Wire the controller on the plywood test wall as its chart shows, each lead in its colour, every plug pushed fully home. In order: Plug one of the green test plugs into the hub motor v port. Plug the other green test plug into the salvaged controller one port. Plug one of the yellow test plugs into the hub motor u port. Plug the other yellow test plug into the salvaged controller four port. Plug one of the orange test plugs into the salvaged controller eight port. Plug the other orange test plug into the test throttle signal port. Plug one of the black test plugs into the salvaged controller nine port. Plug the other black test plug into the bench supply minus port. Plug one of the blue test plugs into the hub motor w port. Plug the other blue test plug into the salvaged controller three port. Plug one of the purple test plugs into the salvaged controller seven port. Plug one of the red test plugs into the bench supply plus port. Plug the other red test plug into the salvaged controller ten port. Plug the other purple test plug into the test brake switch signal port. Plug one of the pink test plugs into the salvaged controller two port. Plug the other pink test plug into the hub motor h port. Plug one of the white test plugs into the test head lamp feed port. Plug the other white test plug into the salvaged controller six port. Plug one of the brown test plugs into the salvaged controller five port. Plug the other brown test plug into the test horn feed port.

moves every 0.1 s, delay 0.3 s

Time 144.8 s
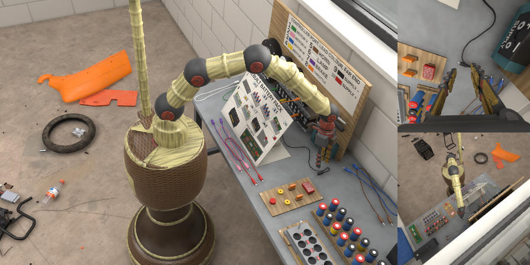C546 R642849541511599488573500568040e550718555

R498499501500500500475
R497501503501504501500
R494504506503510502500
R491509511505518503500
R488513515506524504500
R487517516507526503500
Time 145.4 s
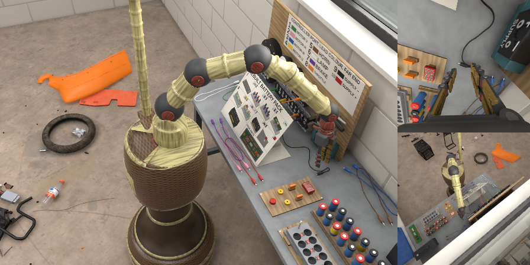C546 R642849542509599488575501566040e551718555

R487519515507524503500
R490522510505517502500
R495521505503509501500
R497518502
R498514501500501499485
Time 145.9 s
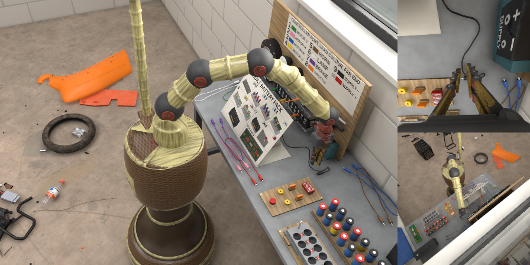C546 R637858549501600497595500532015e554723555

R499506501500500499500
R498501501
hold
hold
hold
